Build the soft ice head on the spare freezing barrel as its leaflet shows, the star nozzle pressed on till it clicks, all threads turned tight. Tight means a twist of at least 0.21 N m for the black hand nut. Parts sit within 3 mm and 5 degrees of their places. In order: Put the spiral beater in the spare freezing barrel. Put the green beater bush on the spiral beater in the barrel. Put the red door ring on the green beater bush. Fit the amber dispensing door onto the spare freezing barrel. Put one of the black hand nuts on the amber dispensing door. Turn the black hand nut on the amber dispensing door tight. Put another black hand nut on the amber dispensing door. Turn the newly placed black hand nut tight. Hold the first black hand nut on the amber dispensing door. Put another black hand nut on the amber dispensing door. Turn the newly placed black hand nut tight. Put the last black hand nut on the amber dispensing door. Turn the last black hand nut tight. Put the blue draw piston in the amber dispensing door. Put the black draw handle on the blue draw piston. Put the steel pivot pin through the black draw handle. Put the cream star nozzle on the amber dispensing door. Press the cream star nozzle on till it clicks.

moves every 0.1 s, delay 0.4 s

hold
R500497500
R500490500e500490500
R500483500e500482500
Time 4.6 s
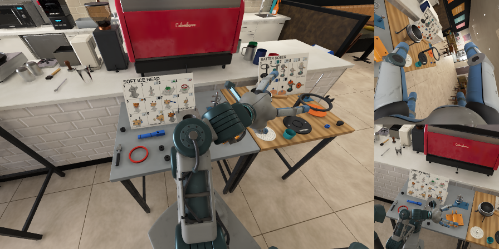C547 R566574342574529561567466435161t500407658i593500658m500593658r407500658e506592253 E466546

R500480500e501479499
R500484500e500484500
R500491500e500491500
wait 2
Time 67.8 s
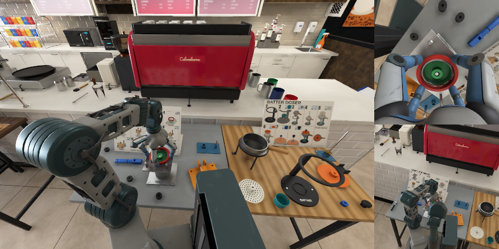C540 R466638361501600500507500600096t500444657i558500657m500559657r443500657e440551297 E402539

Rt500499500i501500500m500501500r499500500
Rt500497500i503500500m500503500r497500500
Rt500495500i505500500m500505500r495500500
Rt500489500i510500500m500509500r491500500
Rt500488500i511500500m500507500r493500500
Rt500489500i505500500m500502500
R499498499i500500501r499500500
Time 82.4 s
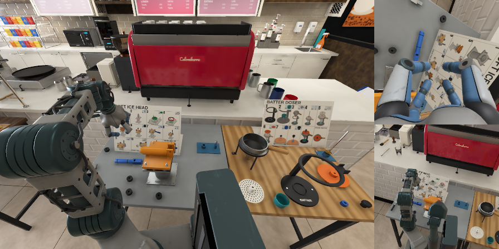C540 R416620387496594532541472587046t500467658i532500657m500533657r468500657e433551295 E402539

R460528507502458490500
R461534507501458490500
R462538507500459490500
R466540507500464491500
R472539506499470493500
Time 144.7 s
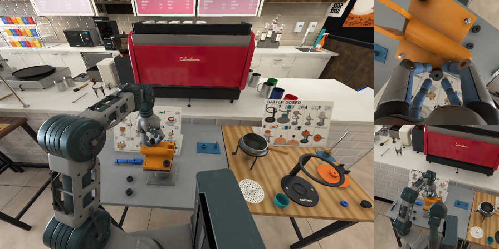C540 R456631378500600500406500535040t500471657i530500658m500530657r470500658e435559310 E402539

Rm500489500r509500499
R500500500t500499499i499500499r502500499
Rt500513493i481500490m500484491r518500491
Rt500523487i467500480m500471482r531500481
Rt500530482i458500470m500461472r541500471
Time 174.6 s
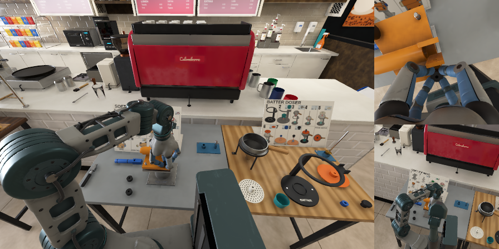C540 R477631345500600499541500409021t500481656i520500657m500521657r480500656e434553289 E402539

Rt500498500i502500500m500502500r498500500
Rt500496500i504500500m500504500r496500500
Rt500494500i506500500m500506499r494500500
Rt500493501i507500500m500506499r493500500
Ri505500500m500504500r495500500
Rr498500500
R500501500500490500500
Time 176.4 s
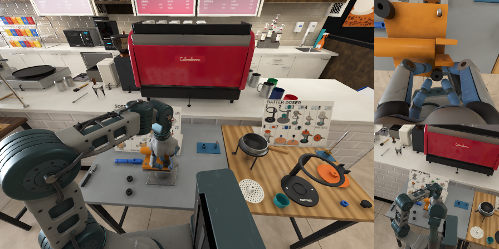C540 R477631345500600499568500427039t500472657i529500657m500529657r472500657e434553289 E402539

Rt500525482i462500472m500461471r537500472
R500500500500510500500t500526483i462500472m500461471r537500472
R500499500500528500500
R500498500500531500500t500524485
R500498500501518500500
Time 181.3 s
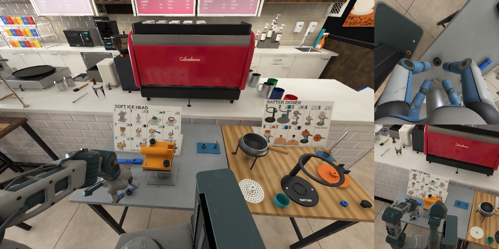C540 R430657330495598520508481598046t500468657i532500657m500532658r468500657e426552259 E402539

hold
R498511506492500498500
R496523512484500496500
R496531513485500496500
R498531507491500498500
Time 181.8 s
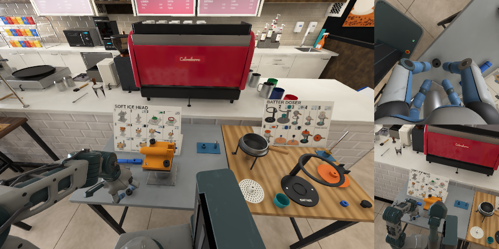C540 R430658331495598520507480598046t500468657i532500657m500532658r468500657e426552259 E402539

R499526500496500499500
R500520500
R499511500
hold
hold
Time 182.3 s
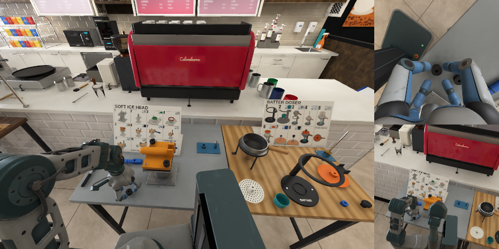C540 R429670334500600500507500600046t500468657i532500657m500532658r468500657e425556280 E402539

hold
Rt500512500i488500500m500488500r511500500
hold
Rt500512500i488500500m500487500r511500500
Ri494500500m500494500r505500500
Rt500501499i499500499m500498499r501500500
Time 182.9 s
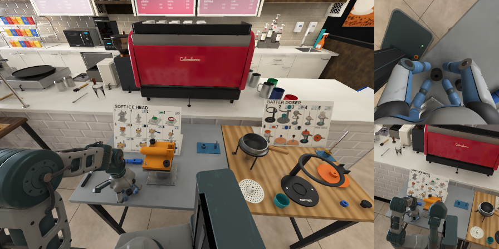C540 R428674334500600500507500600045t500468657i532500657m500532658r468500657e425557284 E402539

Rt500511494i483500491m500482491r516500492
Rt500521487i468500480m500467479r530500481
Rt500528482i459500470m500458469r540500471
Ri460500471
hold
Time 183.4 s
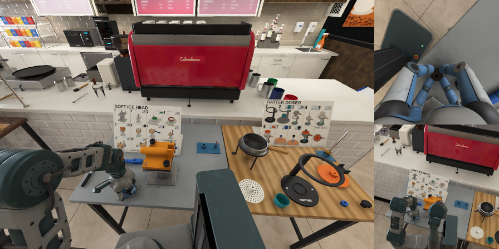C540 R428674334500600500507500600025t500479658i522500658m500522659r478500658e425557284 E402539

hold
R503487498503496500500t500526484m500459469
R506474495506491499500
R510465491509480498500
R514462490511470496500
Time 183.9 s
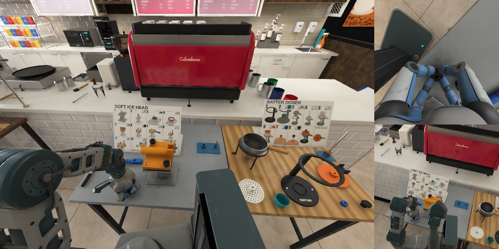C540 R428674334500600500507500600021t500481656i520500657m500521657r480500656e425557284 E402539

R516460493510463494500
R515460496507460491500
R514462500505459490500
R513463501503459490500
R513464502501459489500
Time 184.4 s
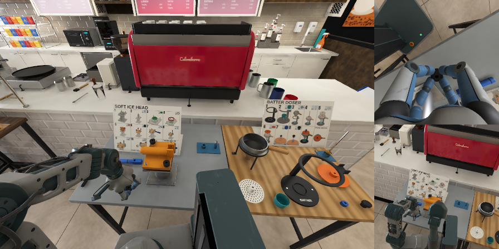C540 R433659331501599515472486595021t500481656i520500657m500521657r480500656e426553266 E402539

R513465504499459488500e494500492
R513466507498459488500e493500500
R513467509496459489500
R514468510495459490500
R515469512494459491500e497500522
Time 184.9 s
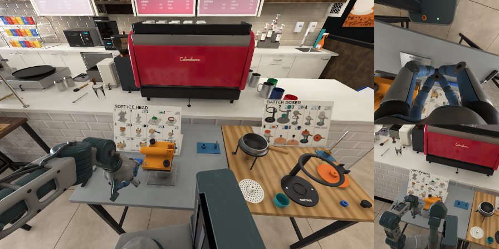C540 R441639331504597524413491548021t500481656i520500657m500521657r480500656e425551249 E402539

R515473516492460493500
R515479520490461495500
R514492522489465497500
R511503522489471500500
R506513518490479501500
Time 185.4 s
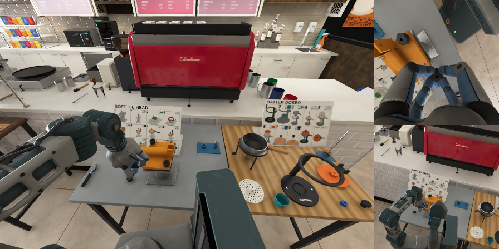C540 R449620337504598518406510468021t500481656i520500657m500521657r480500656e423551257 E402539

R504516512493487502500
R501511505496494501500
hold
hold
hold
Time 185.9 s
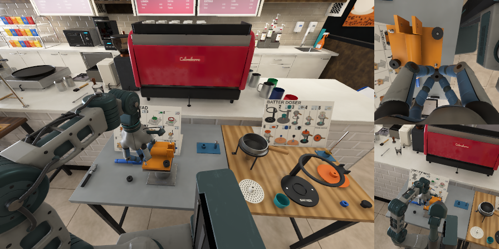C540 R453621345501600502430502428021t500481656i520500657m500521657r480500656e427553275 E402539

R500505500
R500511500501500500500
R500513500
R500512500
R500512500
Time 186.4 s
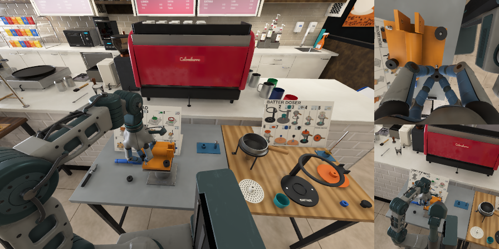C540 R454623346500600500432500426021t500481656i520500657m500521657r480500656e429553279 E402539

R500511500500504500500
R500507500500522500500
R500502500500542500500t500525485m500458468
R500500500500552500500
R500500500500553500500
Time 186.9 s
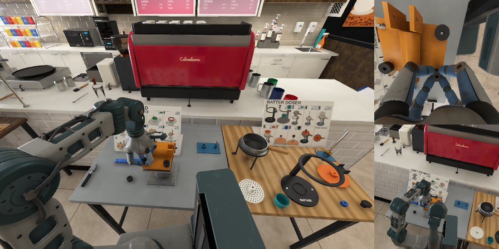C540 R454629346500600500432500427021t500481656i520500657m500521657r480500656e429554279 E402539

R500500500500554500500
R500500500500554499500
R500500500500554499500
R500500501500554500500
R500500501500553500500
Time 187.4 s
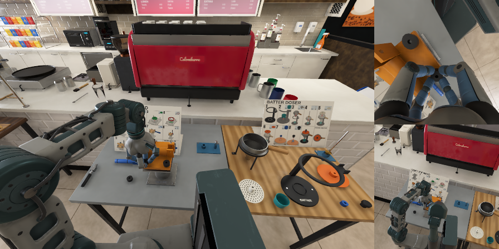C540 R454630346500600500400500497021t500481656i520500657m500520657r480500656e428553280 E402539

R500500501500553500500
R500500501500554500500
R500500501500554500500
R500500501500554500500
R500500501500554500500
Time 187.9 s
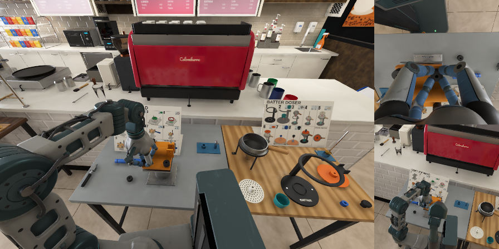C540 R454631346500600500443500582021t500481656i520500657m500520657r480500656e428553280 E402539

R500500501500554500500
R500500501500554500500
R500500500500553500500
R501500500500553500500
R501500500500554501500
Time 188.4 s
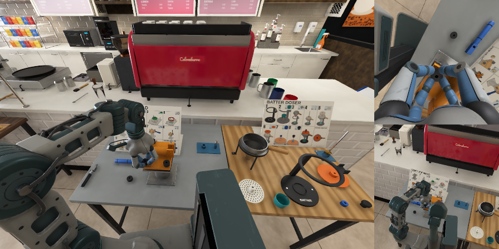C540 R454631346500600500538500593021t500481656i520500657m500520657r480500656e427552280 E402539

R501500500500554501500
R501500500500554500500
R500500500500554500500
R500500500500554501500
R500500500500554501500
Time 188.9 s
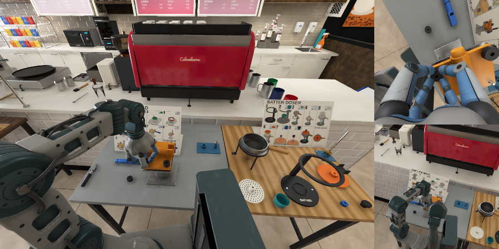C540 R454631346500600500598500519021t500481656i520500657m500520657r480500656e427552281 E402539

R500500500500554500500
R500500500500553500500
R500500500501553501500
R500500500501550501500
R500500500500532500500
